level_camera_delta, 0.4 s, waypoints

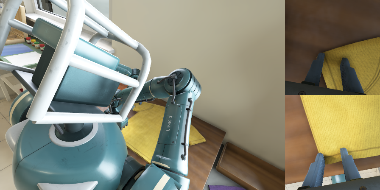R -60 600 534, 0 100 0, 80 0 -60, 30. L 43 598 807, 16 96 22, 81 0 -59, 31. Base. Camera 614, 7 56 83, 99 -12 0

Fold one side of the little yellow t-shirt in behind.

R500503500500500500500 L500503501500500500488
